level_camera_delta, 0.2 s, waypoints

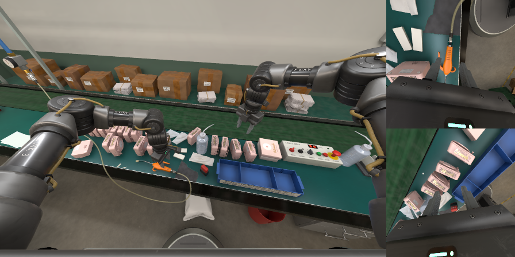R 265 484 471, 0 100 0, 63 0 -78, 50. L -151 623 356, 0 100 0, -43 0 -90, 44. Base. Head 0 46. Camera 738, 0 72 70, 100 0 0

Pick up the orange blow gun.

R499500500500501499500 L509531501500498500500 B500500500 E499500
